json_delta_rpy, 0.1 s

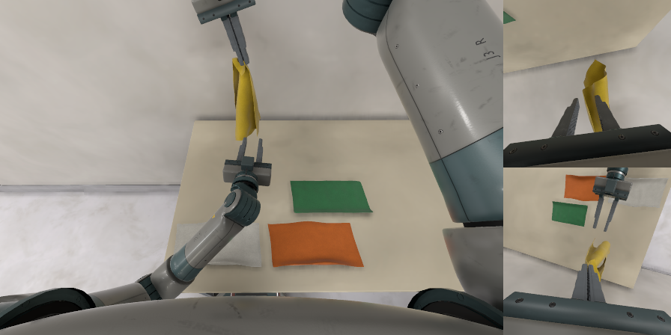R 697 23 1262, 7 -27 -96, -5 96 -28, 2. L 583 -2 1046, 97 -10 -21, 10 99 0, 39. Base. Head 0 55. Camera 128 1 1559, 57 0 -82, 0 -100 0

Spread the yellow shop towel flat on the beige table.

{"right": {"grip": 0.00}, "left": {"position": {"x": -0.2, "y": -0.8, "z": 0.7}}}
